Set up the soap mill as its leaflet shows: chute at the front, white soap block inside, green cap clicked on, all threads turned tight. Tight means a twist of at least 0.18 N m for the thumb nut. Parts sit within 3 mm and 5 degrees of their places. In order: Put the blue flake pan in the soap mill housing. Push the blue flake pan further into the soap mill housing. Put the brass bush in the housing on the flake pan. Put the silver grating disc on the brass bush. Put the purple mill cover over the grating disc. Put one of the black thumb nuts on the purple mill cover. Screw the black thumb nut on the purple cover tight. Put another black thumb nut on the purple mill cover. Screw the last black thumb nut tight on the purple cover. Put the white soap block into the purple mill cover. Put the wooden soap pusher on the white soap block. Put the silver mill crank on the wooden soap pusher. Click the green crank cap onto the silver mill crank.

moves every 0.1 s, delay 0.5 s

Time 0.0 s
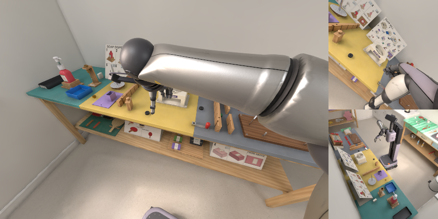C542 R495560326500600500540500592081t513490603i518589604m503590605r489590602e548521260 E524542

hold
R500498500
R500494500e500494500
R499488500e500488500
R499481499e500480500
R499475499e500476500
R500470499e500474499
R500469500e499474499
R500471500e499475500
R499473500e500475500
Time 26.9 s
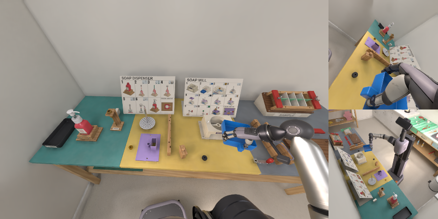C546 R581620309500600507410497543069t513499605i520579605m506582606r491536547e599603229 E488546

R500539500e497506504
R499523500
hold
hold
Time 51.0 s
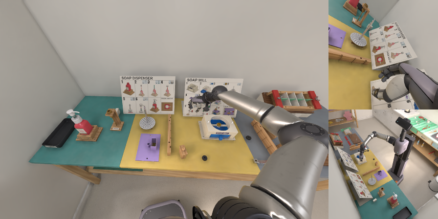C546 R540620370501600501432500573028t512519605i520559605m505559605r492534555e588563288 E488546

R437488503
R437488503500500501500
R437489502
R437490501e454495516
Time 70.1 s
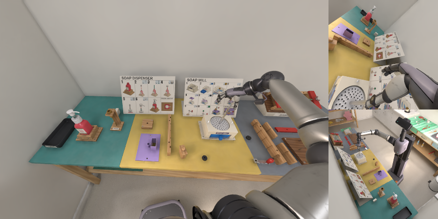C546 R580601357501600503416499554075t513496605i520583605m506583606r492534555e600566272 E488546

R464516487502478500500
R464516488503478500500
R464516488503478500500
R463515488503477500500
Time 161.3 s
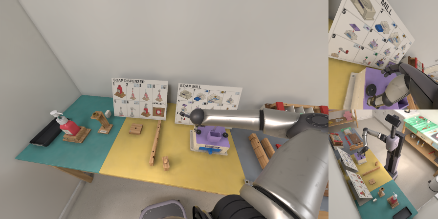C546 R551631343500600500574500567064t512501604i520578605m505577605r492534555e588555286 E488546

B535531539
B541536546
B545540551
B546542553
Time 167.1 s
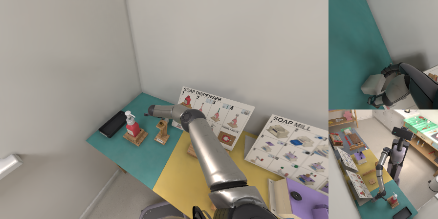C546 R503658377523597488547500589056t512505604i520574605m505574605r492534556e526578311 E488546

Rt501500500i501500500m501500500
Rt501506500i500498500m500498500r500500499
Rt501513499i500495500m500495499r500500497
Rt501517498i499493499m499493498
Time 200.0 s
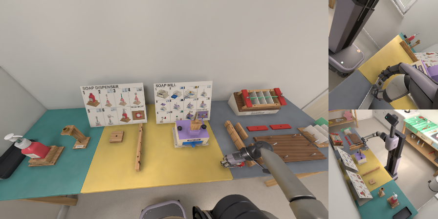C546 R589665301500600500400500494025t512520605i520557606m506559605r491534556e600604236 E488546

Rt501507498i499494498m500498499
Rt501515497i499490498m499497498r500500498
Rt502521494i498489497m499495496
Rt502521494i498489497m499493497r500500497
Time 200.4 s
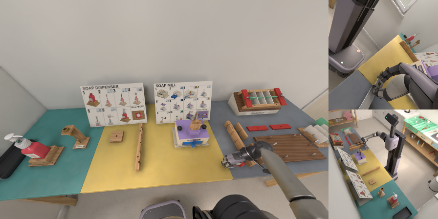C546 R589665301500600500400500494019t512521605i521553606m506554606r491534556e600604236 E488546

hold
Rr500500498
Rt503519494r500500498
hold
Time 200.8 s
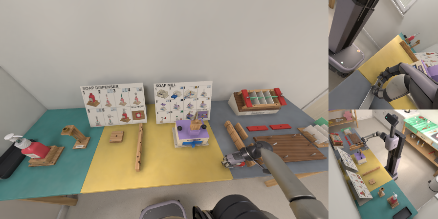C546 R589665301500600500400500494017t512522605i521551606m505553605r491534554e600604236 E488546

Ri498488496m500493497r500500498
hold
R499498500r500501498
R499487500
R498475501
R492461506r500501498e504492499
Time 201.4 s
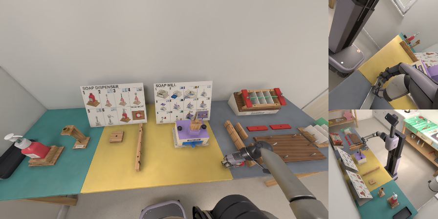C546 R589665301500600500400500494017t512522605i521551606m505552605r491534551e600604236 E488546

R485452513e504492505
R479448519e505491512
R474448524500499499500e507486520
R472450526e507484525
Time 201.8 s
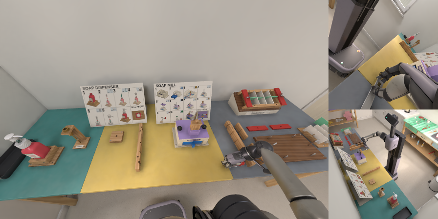C546 R589663301500600500400500494017t512522605i521551606m505552605r491535549e600603235 E488546

R470450527
R470451528
R469452528
R469453529500500499500
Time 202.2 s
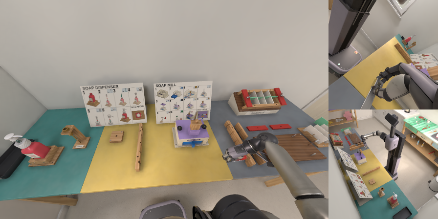C546 R584647306500600500400500494017t512522605i521551606m505552605r491536547e602599239 E488546

R468454529
R468454530t504519494i497488495m500494497r500501500
R467454530
R467455531500499500500
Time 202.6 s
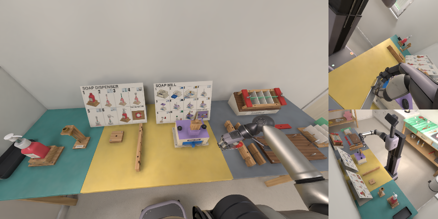C546 R574629316501600500400501494017t512522605i521551606m505552605r491536547e604591249 E488546

R467457532
R466460534
R465464536501500499500
R464474537
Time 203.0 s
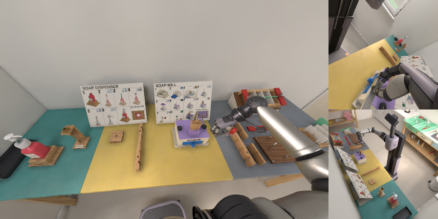C546 R564613326502600499400502493017t512522605i521550606m505552605r491536547e604575262 E488546

R466486536
R476503526
R487515514
R496515504
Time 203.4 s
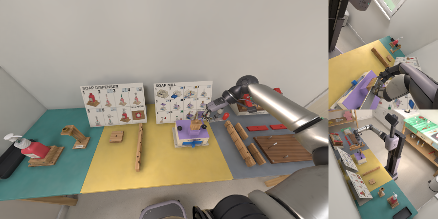C546 R552598338502600499400502492017t512522605i521550606m506552605r491537547e596557275 E488546

hold
hold
Rt505520494i497487495m499495498
hold
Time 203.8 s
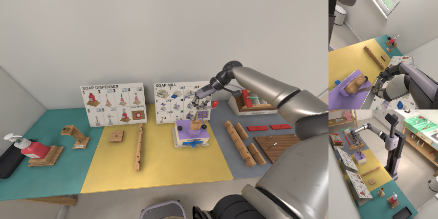C546 R542595349503600499400503492017t512522605i521550606m506552605r491537547e588551285 E488546

hold
R499501499502501502500
R499503498503502504500
R500503498
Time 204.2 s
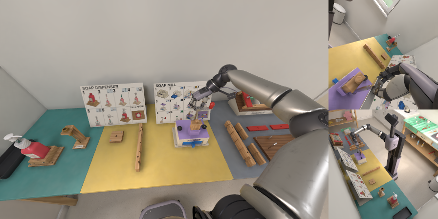C546 R542598350503600500400503493017t512522605i521550606m506552605r491537547e587551285 E488546

R500503498
R499502499
R499502499
R499503499
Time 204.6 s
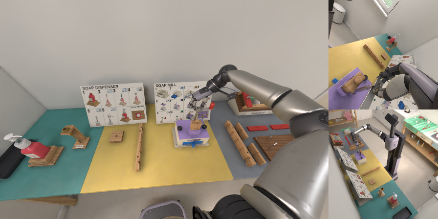C546 R542599350501600501400501493017t513522605i521550606m505552605r491537547e589552284 E488546

R499504499
R499505499
R499505499
R499505499
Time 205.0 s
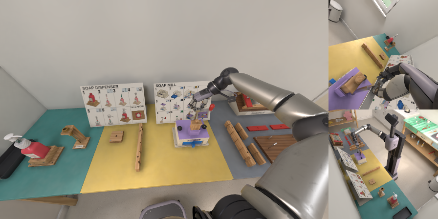C546 R542600350499600502400499494017t513522605i521550606m505552605r491537547e590553284 E488546

R499505499m500496499
R499505499
R499506499
R499506499
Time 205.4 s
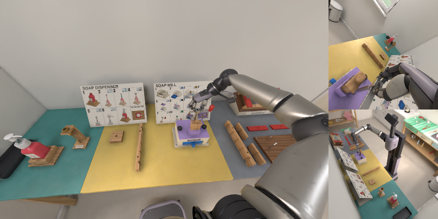C546 R542602350499600502400499494017t513522605i521550606m505552605r491537547e590554284 E488546

R499506499
R499505500
R499505500
hold
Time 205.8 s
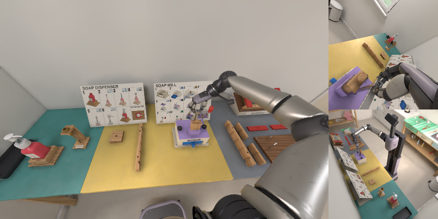C546 R542604350499600502400499494017t513522605i521550606m505552605r491537547e590554284 E488546

hold
hold
R499501499t502510498i498493498m500498500
Rt501500500i500499500m500499500
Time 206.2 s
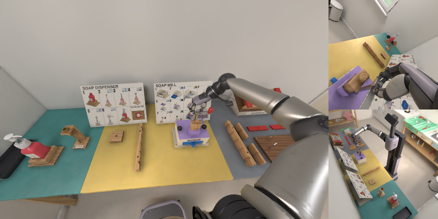C546 R542606350499600502400499494017t513522605i521550606m505552605r491537547e590555284 E488546

Rt500498500i500502500m500502500
Rt500498500i500503500m500503500
Rt500497500i500504500m500505500
Rt500493500i500511500m500508500r500499502
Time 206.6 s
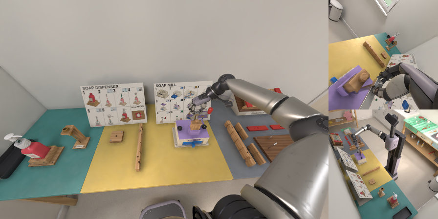C546 R542607350499600502400499494017t513522605i521550606m505552605r491537547e590555284 E488546

Rt500490500i499512500m500509500r500499504
Rt500491499m500507500r500499504
Rm500504500r500499505
Rt500499499i499501499r500499504
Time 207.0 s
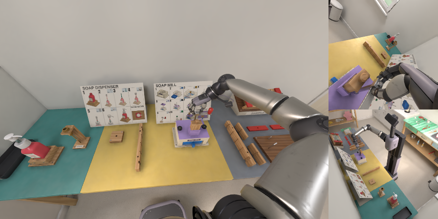C546 R542607350499600502400499494022t513519605i521553606m505554605r491537547e590555284 E488546

Rt500504500
Rr500499502
Rt500504500
hold
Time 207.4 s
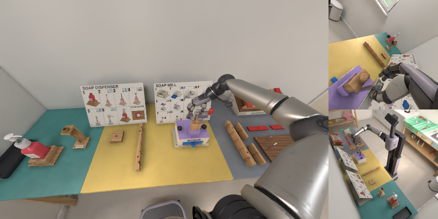C546 R542607350499600502400499494042t513510605i520564606m505563605r491535551e590555284 E488546

hold
hold
R499486499
R500474501500501500500t500502501i500498501m500498500
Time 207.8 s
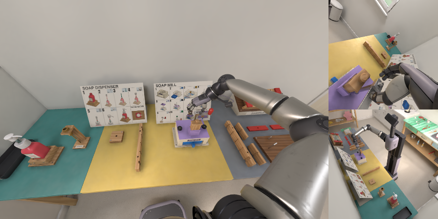C546 R542607350499600502400499494040t513512604i520565605m505564605r491534555e590555284 E488546

R505468511500505500500t500504500i500498500m500497499
R512472523499510500500t500502500i500498500m500499500
R523484536499516500500t500506499i500497499m500497499
R534497541499520500500t499500500i501500500m500501500
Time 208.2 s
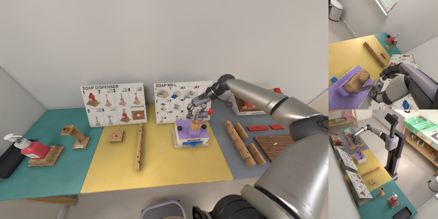C546 R542607350499600502400499494038t513514604i520565605m505564605r491534555e590555284 E488546

R544511532499521500500
R550520517499521500500i500501501
R554526501499521500500
R555529490499522500500t500499500
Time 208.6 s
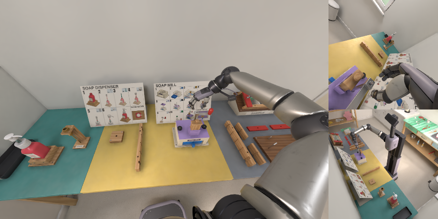C546 R545597355499600501400499502034t513516604i520563605m505562605r491534555e587552287 E488546

R554531484499522500500
R553531481499522500500e528524468
R552532479499522500500e526527467
R551532478499522500500e523529466
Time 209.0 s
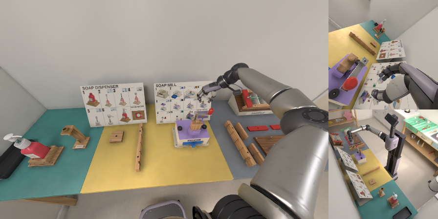C546 R560601365499600500404499527034t512517604i520563605m505563605r491534555e588555287 E488546

R551532476498521501500
R550532475498521501500
R549532473499522501500
R548533473499522500500
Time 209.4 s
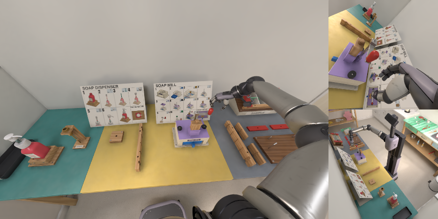C546 R580612360498600499414499552034t512516604i520563606m505563605r491534555e597563276 E488546

R547533471499522500500
R547533471499521501500
R545534471499521501500
R541534473499520501500
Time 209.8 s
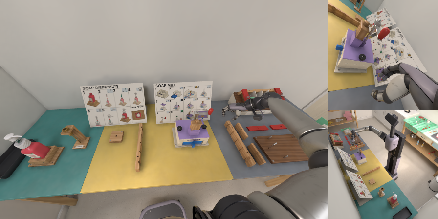C546 R598624352496600498431499572034t512516604i520563606m505563605r491534555e603574264 E488546

R530532479499516500500
R519528486499510500500
R508518493500505500500
hold
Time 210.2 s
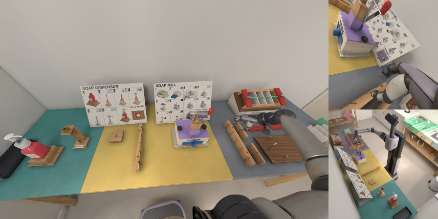C546 R615636342494600498453499588034t512516604i520563606m505563605r491534555e605586254 E488546

hold
hold
R498504499500507497500
R498508499500514494500
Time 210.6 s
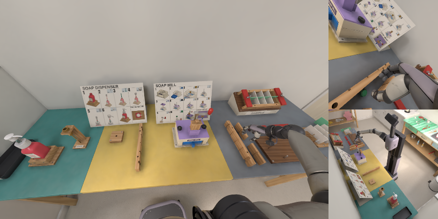C546 R625647335493600498469500595034t512516604i520563606m505563605r491534555e605589250 E488546

R498511499500519492500
R498511500501519492500
R498515500501515494500
R498519500501510496500
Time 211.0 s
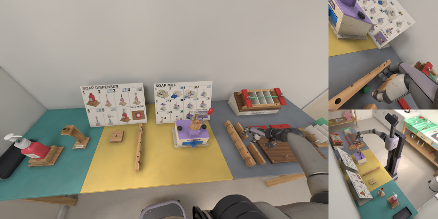C546 R626649335493600498470499596034t512516604i520563606m505563605r491534555e605590249 E488546

R498523500
R499524501e499504509
R499523500
R499521500
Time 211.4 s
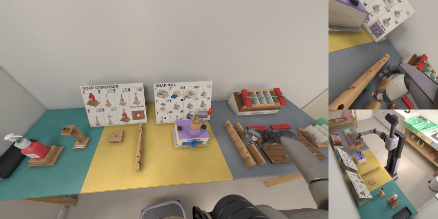C546 R626653335501600499491501600034t512516604i520563606m505563605r491534555e605589245 E488546

R499514500
hold
hold
R499499499t500504500i500494499m500496500
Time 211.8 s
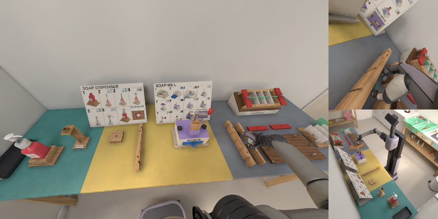C546 R626661335504600499498501600034t512516604i520563606m505563605r491534555e605590247 E488546

Rt500505500
Ri500494499m500496500
Rt500504500i500496500m500496500
Rt500504500i500497500m500496500
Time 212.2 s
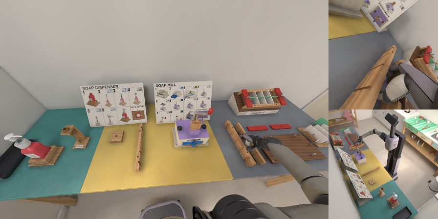C546 R626666335504600499498501600034t512516604i520563606m505563605r491534555e605590248 E488546

Rt500504500i500497500m500496500
Rt500504500i500496500m500496500
Rt500504500m500496500
Rt500504500i500496500m500496500
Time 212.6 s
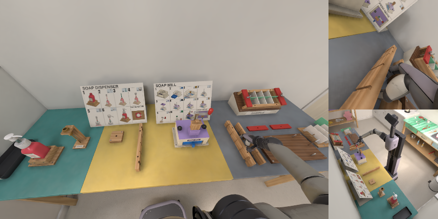C546 R626666335504600500498501600025t512520604i520557605m505559605r491534555e605590248 E488546

Rt500499500i500501500m500496500
Rt500503499i500499500m500499500
Rt501510497i499496499m500497499r500500499
Rt502515496i499494498m500496498r500500497
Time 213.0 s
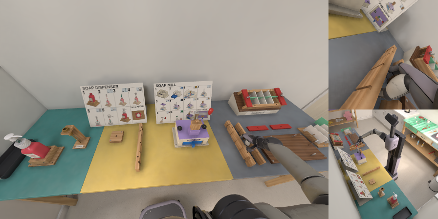C546 R626666335504600500498501600017t512524604i520553605m505554605r491534555e605590248 E488546

Rt501511497
Rt501511497i499494498
Rm499495498r500500498
Rr500500498
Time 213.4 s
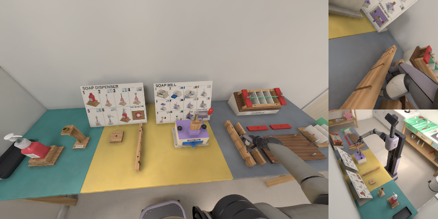C546 R626666335504600500498501600016t512524605i520553605m506552605r491534555e605590248 E488546

Rr500500498
hold
Rr500501498
R499497500
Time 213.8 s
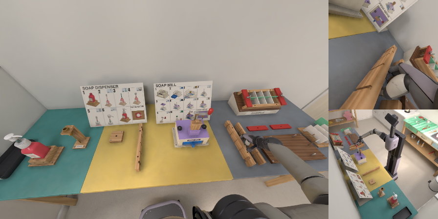C546 R626666335504600500498501600013t513526604i520552605m506552605r491534552e605590248 E488546

R498486500
R498472500r500501498
R495456500500499500500
R491446499500497500500
R478444498500493500500t501512496r500501499e500501481
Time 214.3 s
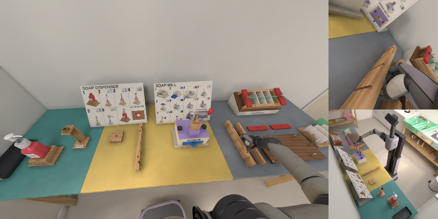C546 R626666335504600500498501600013t513526604i520552605m505552605r491534549e605590248 E488546

R465448497500489500500t501514496i499493498m500494497
R454452498500486500500t501515495i499492498m500493497
R449455498500486500500t501516495
R446457499500485500500i498491497m500493497
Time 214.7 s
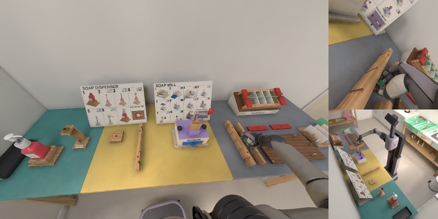C546 R625655335504600500497500600013t513526604i520552605m505552605r491535547e605588243 E488546

R445459499500485500500
R444460500499485500500
R444460501499485500500
R444461502499485501500
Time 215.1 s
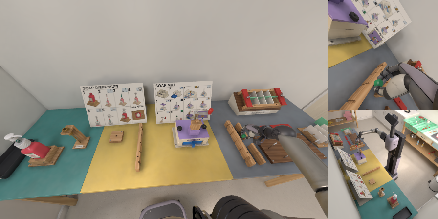C546 R613637334504600501484500599012t512527604i520552605m505552605r491536547e605588238 E488546

R444461503500485501500
R444461503500485500500
R444461504500486500500
R443462505500486500500
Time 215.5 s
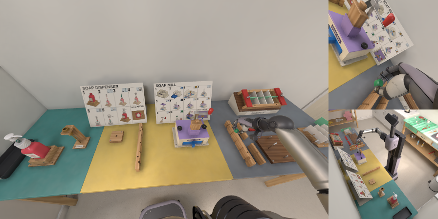C546 R594623334504600501467500594012t512527604i520552605m505552605r491536547e606586239 E488546

R444462507500485501500
R445463513500485500500
R447466519500485500500
R452474529500486500500
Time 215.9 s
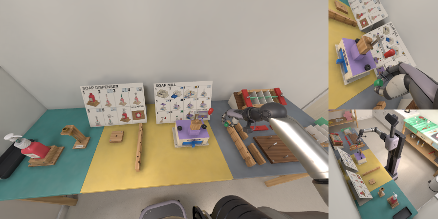C546 R575609335504600502450500587012t512527604i520552605m505552605r491536547e606582247 E488546

R460484535500487501500
R473501529500491501500
R486514518500495500500
R495515507
